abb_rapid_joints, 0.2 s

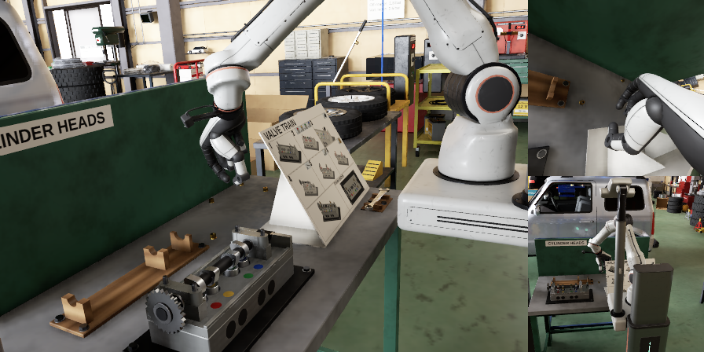R joints -29 24 107 -59 61 65, 577 167 135, -23 -16 -96, 86 -49 -13, 21, tips 23 36 156, 24 94 156, 9 61 106, -14 57 94, -30 56 84. Torso joints 570. Base. Camera -13 1051 476, 47 -83 -29, -88 -48 -6
MoveAbsJ [-29.3,24.1,106.6,-58.7,60.8,64.6], vmax, fine, tool0;
g_MoveTo 20.7;
Set_thumb [23.3,35.5,155.8];
Set_index [24.2,93.6,156.5];
Set_middle [8.6,61.4,105.8];
Set_ring [-13.9,56.9,94.1];
Set_little [-30.1,55.9,84.2];
Set_torso [570.3];
Set_base [0.0,0.0,0.0];

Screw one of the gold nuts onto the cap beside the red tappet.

MoveAbsJ [-25.1,26.7,104.5,-59.4,61.7,65.7], vmax, fine, tool0;
g_MoveTo 13.4;
Set_thumb [24.2,41.6,154.5];
Set_index [24.2,89.6,156.5];
Set_middle [8.5,61.4,106.2];
Set_ring [-13.9,56.9,94.3];
Set_little [-29.7,56.0,84.2];
